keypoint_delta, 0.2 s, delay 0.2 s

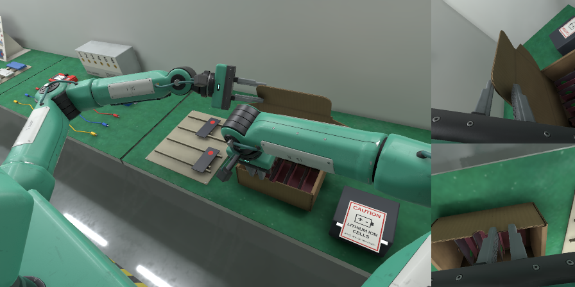R 24 558 446, 12 98 18, -85 0 53, 18. L 55 391 575, 96 20 -20, -27 86 -43, 27. Base. Camera 1449, -11 69 71, 99 16 0

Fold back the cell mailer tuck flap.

R500504501499501498499501498 L491511484503504524495502477 B500500500
